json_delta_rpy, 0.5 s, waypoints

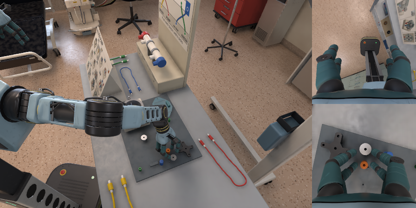R 144 -680 40, -30 -32 -90, -73 68 0, 31, tips 18 -24 131, 19 24 131, -19 23 131, -19 -23 131. L 446 138 356, 0 0 -100, 0 -100 0, 112, tips 19 66 131, 19 -66 131, -19 -66 131, -19 66 131. Base. Camera -233 -677 848, 62 10 -78, 16 -99 0

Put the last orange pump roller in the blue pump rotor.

{"right": {"position": {"x": -0.3, "y": -0.1, "z": -5.5}, "rotation": {"roll": 0.0, "pitch": 0.0, "yaw": 0.1}, "thumb": {"thumb_x": 0.0, "thumb_y": -0.4, "thumb_z": 0.0}, "index": {"index_x": 0.0, "index_y": 0.1, "index_z": -0.1}, "middle": {"middle_x": 0.0, "middle_y": -0.2, "middle_z": -0.1}, "ring": {"ring_x": 0.0, "ring_y": -0.1, "ring_z": -0.1}}, "left": {"position": {"x": -0.1, "y": -0.1, "z": 0.0}, "rotation": {"roll": -0.1, "pitch": 0.0, "yaw": 0.0}}}
